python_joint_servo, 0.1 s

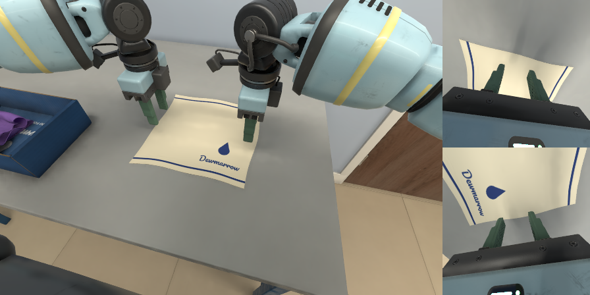R joints 129 3 -85 72 -90 95 -21, 565 34 53, 2 0 -100, 100 -1 2, 47. L joints 134 46 -92 96 95 -92 -40, 563 256 53, 2 -1 -100, 100 0 2, 46. Torso joints 256. Base. Head 14 50. Camera 234 18 371, 62 16 -77, 24 -97 0
right.servo_j([2.255, 0.055, -1.492, 1.259, -1.571, 1.660, -0.359])
right.gripper.move(0.047)
left.servo_j([2.337, 0.811, -1.612, 1.678, 1.660, -1.600, -0.702])
left.gripper.move(0.046)
torso.move(0.256)
base.move(0.000, 0.000, 0.000)
head.move(0.244, 0.872)

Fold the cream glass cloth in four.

right.servo_j([2.250, 0.041, -1.491, 1.200, -1.561, 1.667, -0.403])
left.servo_j([2.329, 0.781, -1.611, 1.613, 1.675, -1.617, -0.736])
head.move(0.246, 0.872)
